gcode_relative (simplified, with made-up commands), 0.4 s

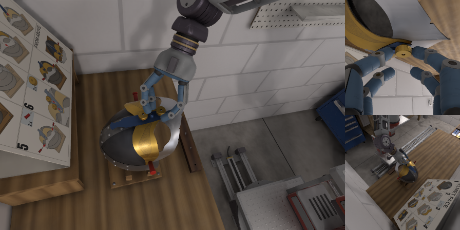R 718 -358 282, 39 47 -79, -77 63 0, 27, tips 18 -21 147, 18 22 147, -18 20 146, -18 -21 146. Base. Camera 821 -94 702, -26 -48 -83, -95 26 15

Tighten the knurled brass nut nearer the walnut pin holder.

G91 G1 X-1.8 Y0.6 Z-0.2 A-0.1 B-0.1 C10.7 S25.8
